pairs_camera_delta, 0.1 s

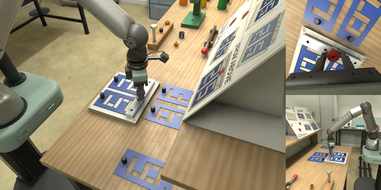R -8 -13 797, 6 71 70, 12 69 -71, 43. Base. Camera 600, -6 -71 -70

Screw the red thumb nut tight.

position x=+0 y=+0 z=+0 rotation rx=-0.9 ry=-10.1 rz=-9.9 | base forward=+0 left=+0 turn_left=+0.0
